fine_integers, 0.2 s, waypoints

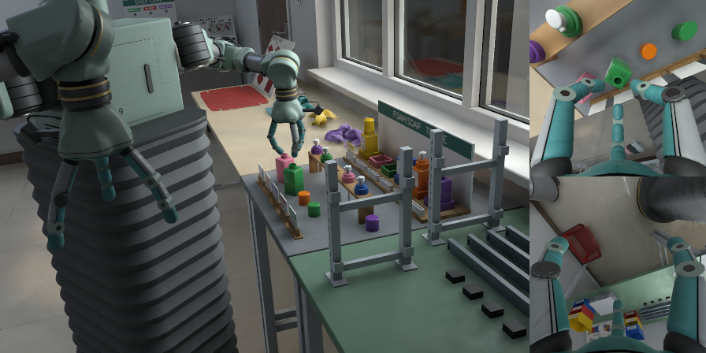R 437 -285 333, 0 0 -100, 0 100 0, 142, tips 0 -82 147, 71 41 147, -71 41 147. L 117 487 126, 0 0 -100, 84 -54 0, 42, tips 0 29 146, 25 -15 146, -25 -14 146. Base. Camera 1024 -612 620, -63 68 -37, 76 65 -9
43731,-28506,33347,-1,-31392,-7,14210,0,-8183,14668,7069,4081,14674,-7071,4080,14674,11743,48734,12605,-27569,-15020,-99,4229,0,2909,14645,2531,-1490,14643,-2531,-1412,14626,0,0,0

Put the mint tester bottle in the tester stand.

43684,-28517,33353,1,-31394,-15,14210,0,-8180,14669,7067,4079,14675,-7068,4079,14675,11782,48734,12545,-27583,-14992,-87,4214,0,2835,14654,2523,-1532,14633,-2547,-1342,14628,-1,3,-1
